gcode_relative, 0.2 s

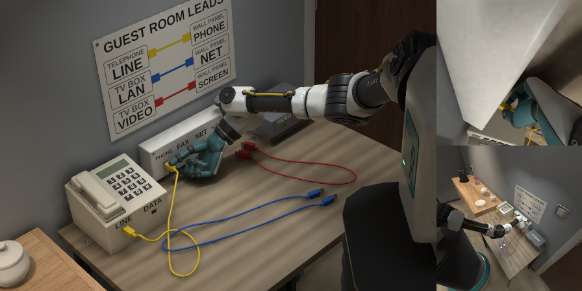R 505 -537 51, 88 47 1, 4 -5 -100, 0, tips 15 36 124, 16 58 125, 7 45 63, -11 43 56, -22 42 51. Base. Camera 289 830 1070, 6 -82 -57, -100 -3 -7

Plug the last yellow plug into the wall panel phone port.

G91 G1 X0.0 Y0.0 Z0.0 A0.0 B0.0 C0.0 S0.0
M100 (thumb) 0.3 1.6 -0.6
M100 (index) 0.0 -1.0 -1.4
